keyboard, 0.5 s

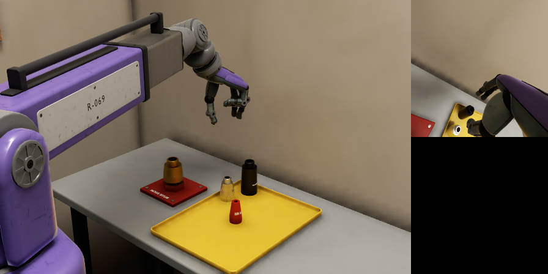R 41 479 1270, -1 100 -1, 82 1 58, 50, tips 15 15 122, 24 80 123, 6 80 123, -8 32 78, -18 32 70. Base. Camera 1483, 0 39 92, 100 1 0

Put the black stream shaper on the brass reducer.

> d48 f71 s3 q32
